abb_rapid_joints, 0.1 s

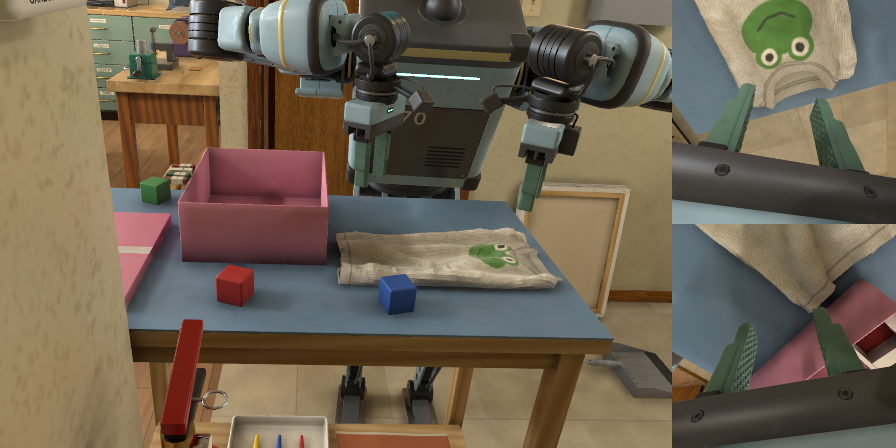R joints 135 34 -93 100 103 -92 7, 505 -141 127, 1 1 -100, 86 -51 0, 49. L joints 127 22 -83 81 96 -101 -56, 561 98 127, -2 -1 -100, -89 45 2, 49. Torso joints 366. Base. Camera 1342 -193 434, -90 0 -43, -3 100 5
T_ROB_R: MoveAbsJ [135.1,33.8,-93.1,100.3,103.1,-92.5,7.2], vmax, fine, tool0;
T_ROB_R: g_MoveTo 48.7;
T_ROB_L: MoveAbsJ [126.6,21.6,-82.9,80.9,96.1,-100.5,-56.2], vmax, fine, tool0;
T_ROB_L: g_MoveTo 48.5;
Set_torso [365.9];
Set_base [0.0,0.0,0.0];

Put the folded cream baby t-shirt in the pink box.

T_ROB_R: MoveAbsJ [135.1,33.6,-93.3,100.7,102.6,-91.9,13.0], vmax, fine, tool0;
T_ROB_L: MoveAbsJ [126.3,19.9,-82.8,77.5,95.2,-100.7,-63.8], vmax, fine, tool0;
Set_base [-0.1,-0.1,0.0];
